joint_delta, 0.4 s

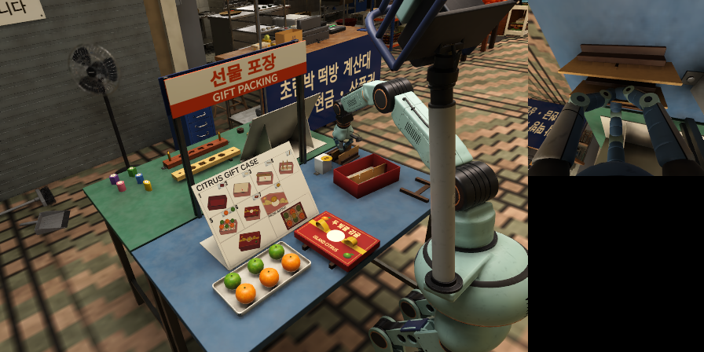R joints 19 49 62 -6 44 -75, 637 -263 49, 21 -21 -96, 50 86 -8, 0, tips 0 -6 145, 6 2 145, -8 5 146. Torso joints 221. Base. Camera -395 947 877, 70 -50 -52, -62 -78 -9

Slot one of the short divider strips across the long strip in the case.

R502465491505543491544t500529478i465482463m537478462
